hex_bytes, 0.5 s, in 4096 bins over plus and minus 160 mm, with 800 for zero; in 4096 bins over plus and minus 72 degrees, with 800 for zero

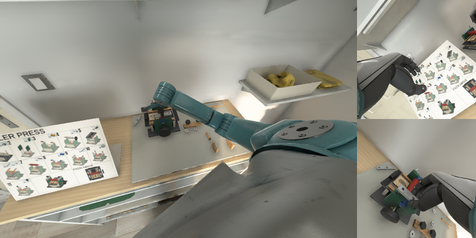R -90 447 456, 2 100 2, -28 -1 96, 13, tips 15 32 124, 24 60 125, 7 59 125. L -484 318 87, -9 88 46, 17 47 -86, 40, tips 15 -19 124, 24 -75 125, 6 -74 125. Base. Head -36 47. Camera 1503, 0 73 68, 100 0 0

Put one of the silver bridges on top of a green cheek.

803803884800800800FFB800800800800800800800800800800800800800800800955800800800800800800800800800800800800800800
